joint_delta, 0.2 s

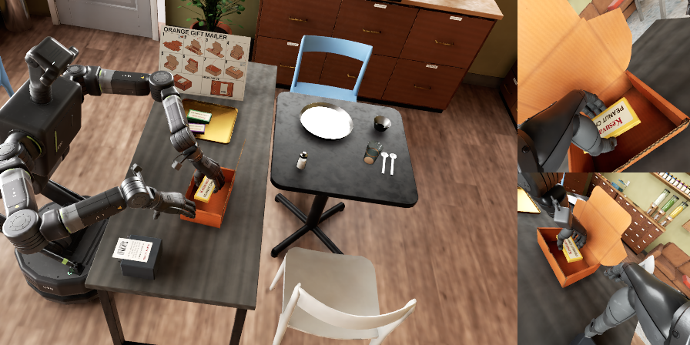R joints 112 54 -89 93 97 -59 11, 592 -217 175, 0 13 -99, 86 51 6, 96, tips 15 -12 123, 21 105 124, 4 107 125, -13 107 122, -28 104 102. L joints 104 13 -93 74 62 -69 61, 654 -5 84, 0 0 -100, -100 10 0, 52, tips 15 -13 124, 21 -79 125, 4 -80 125, -12 -80 122, -28 -76 109. Torso joints 173. Base. Camera 887 -1056 1385, -3 67 -74, 97 19 13

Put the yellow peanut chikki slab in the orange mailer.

R500500500500500500500499t500500500i500500500m500500500r500500500l501500500 L453488487474459538510485t500488498i500506500m500503500r500502500l500500500 B500500500
